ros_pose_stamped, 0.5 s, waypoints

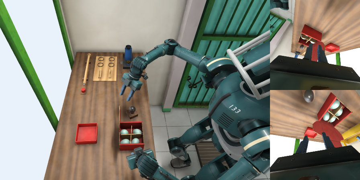R 550 -225 1056, 40 28 -87, -58 82 0, 47. L 538 99 1009, 8 -58 -81, 98 19 -3, 18. Base. Camera 642 460 1878, -14 -65 -74, -99 15 5
right_pose: {position: {x: 0.5495, y: -0.2247, z: 1.0561}, orientation: {x: -0.294, y: 0.922, z: 0.077, w: 0.239}}
right_gripper: {position: 0.0472}
left_pose: {position: {x: 0.5379, y: 0.0988, z: 1.0090}, orientation: {x: 0.602, y: 0.737, z: -0.208, w: 0.226}}
left_gripper: {position: 0.0177}
base: {forward: 0.0000, left: 0.0000, turn_left: 0.000}

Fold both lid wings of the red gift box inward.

right_pose: {position: {x: 0.5495, y: -0.2249, z: 1.0560}, orientation: {x: -0.294, y: 0.922, z: 0.077, w: 0.239}}
left_pose: {position: {x: 0.5378, y: 0.0987, z: 1.0090}, orientation: {x: 0.602, y: 0.737, z: -0.208, w: 0.226}}
base: {forward: 0.0041, left: 0.0115, turn_left: -0.023}
